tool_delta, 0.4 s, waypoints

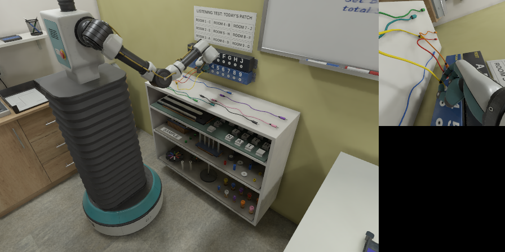R 80 588 1410, 32 82 47, -72 -11 68, 1, tips 17 34 107, 18 57 108, 7 45 62, -10 44 55, -23 42 51. Base. Camera 1549, -2 58 81, 100 3 0

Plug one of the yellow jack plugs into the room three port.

R499499500500497500499t502512494i503488492m500500501r500500500l501500499 B500500500
